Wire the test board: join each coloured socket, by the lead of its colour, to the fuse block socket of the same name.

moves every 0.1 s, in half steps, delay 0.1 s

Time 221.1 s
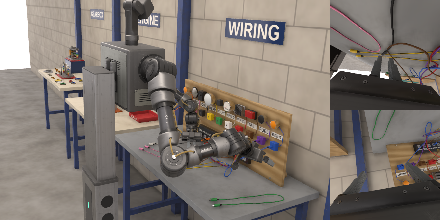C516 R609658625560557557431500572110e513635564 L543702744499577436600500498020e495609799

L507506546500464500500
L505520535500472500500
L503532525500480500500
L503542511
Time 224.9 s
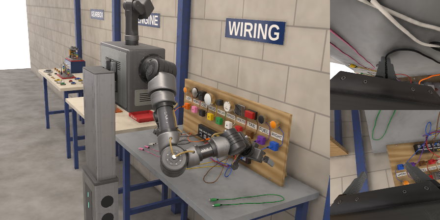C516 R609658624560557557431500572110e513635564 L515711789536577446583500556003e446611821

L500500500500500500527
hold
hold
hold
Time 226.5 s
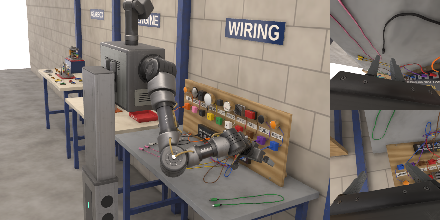C516 R609658625560557557431500572110e513635564 L519697779527577442591500542030e451605824

L521522457500518500500
L510522476500512500500
L503516490
hold
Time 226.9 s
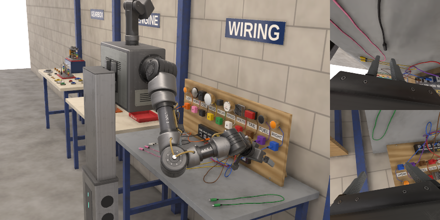C516 R609658624560557557431500572110e513635564 L524701769519577439596500529030e463607820

hold
hold
L498504499500496500500
L499508497500490500500
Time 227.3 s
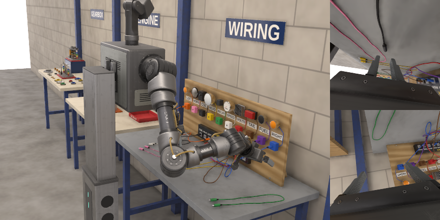C516 R609658625560557557431500572110e513635564 L524702769518577439596500528030e463608819

L498516496500482500500
L499520495500474500500
L496528495500470500500
L497530493500470500500
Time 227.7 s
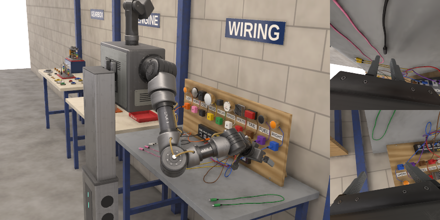C516 R609658625560557557431500572110e513635564 L524705768526577442591500541030e459611819

L496530495500476500500
L499528497500482500500
L500522500
L500514500
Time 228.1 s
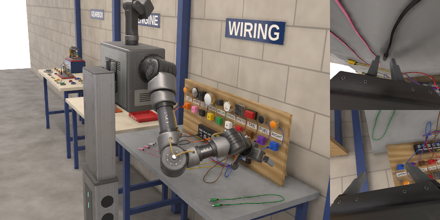C516 R609658624560557557431500572110e513635564 L524711767534577446584500554030e454616817

L500506500
hold
hold
hold
L500500500500500500470
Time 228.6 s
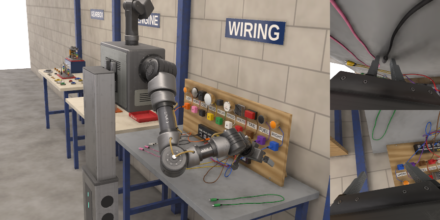C516 R609658624560557557431500572110e513635564 L524712767535577446584500554030e454617816

hold
hold
hold
hold
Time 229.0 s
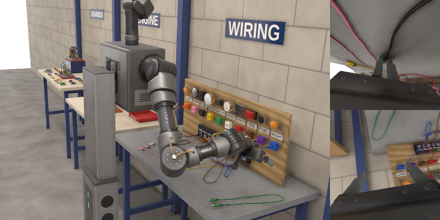C516 R609658625560557557431500572110e513635564 L524712767535577446584500554012e454617816

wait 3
L500490500
L500478500
L502460501
L502444504500498500500
